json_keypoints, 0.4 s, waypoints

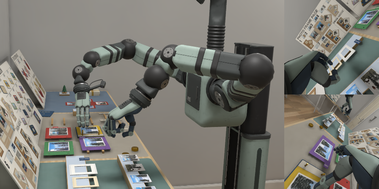R 520 -94 68, -13 1 -99, 17 98 -2, 81, tips 13 -20 98, 18 99 98, 3 100 99, -10 101 96. L 469 331 134, 1 -1 -100, -100 0 -1, 9, tips 15 -24 91, 15 -55 92, 5 -37 62, -8 -34 55. Base. Camera 648 1364 469, -22 -96 -19, -97 22 3
{"right": {"points": [535.3, -94.9, 186.6, 511.0, -143.6, 68.5, 528.3, -44.5, 66.9], "thumb": [12.8, -19.6, 98.2], "index": [17.8, 99.4, 98.0], "middle": [3.3, 100.1, 99.0], "ring": [-10.4, 100.9, 95.7]}, "left": {"points": [467.6, 331.4, 254.1, 454.2, 330.7, 133.9, 483.0, 330.6, 134.2], "thumb": [14.6, -24.4, 90.5], "index": [14.8, -54.7, 91.9], "middle": [5.4, -37.0, 62.0], "ring": [-8.3, -33.6, 55.1]}, "base": [0.0, 0.0, 0.000]}

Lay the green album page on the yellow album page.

{"right": {"points": [554.9, -68.9, 186.9, 521.0, -108.9, 67.8, 568.3, -20.1, 67.0], "thumb": [12.8, -19.8, 98.7], "index": [17.8, 97.4, 98.9], "middle": [3.3, 98.2, 100.1], "ring": [-10.5, 98.8, 97.3]}, "left": {"points": [467.8, 331.7, 253.9, 454.4, 330.9, 133.8, 483.1, 330.9, 134.0], "thumb": [14.7, -24.0, 90.4], "index": [14.8, -54.7, 91.8], "middle": [5.4, -37.0, 62.2], "ring": [-8.3, -33.6, 54.6]}, "base": [0.0, -0.1, 0.000]}
